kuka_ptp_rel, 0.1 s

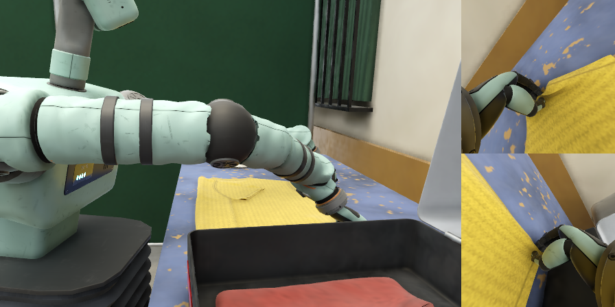R joints 108 12 -103 56 -129 65 -125, 644 73 10, 1 -12 -99, 99 13 0, 1, tips 14 38 98, 17 50 102, 4 54 102. L joints 66 57 -23 25 84 -60 -1, 667 585 10, 0 0 -100, -98 -20 0, 1, tips 14 -38 98, 17 -50 102, 3 -55 102. Torso joints 168. Base. Camera 457 -615 352, -11 98 -19, 99 11 2

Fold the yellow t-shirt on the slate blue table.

R: PTP_REL {A1 -0.02, A2 -0.03, A3 0.00, A4 -0.07, A5 0.02, A6 -0.02, A7 -0.04}
R: GRIP(0.0)
R: SET_thumb({thumb_x 0.1, thumb_y -1.8, thumb_z 0.8})
R: SET_index({index_x 0.2, index_y 1.2, index_z 0.4})
L: PTP_REL {A1 -0.06, A2 -0.01, A3 0.05, A4 -0.08, A5 0.04, A6 0.07, A7 -0.16}
L: GRIP(0.0)
L: SET_thumb({thumb_x -0.9, thumb_y 2.0, thumb_z 0.1})
L: SET_index({index_x -0.2, index_y -1.4, index_z 0.6})
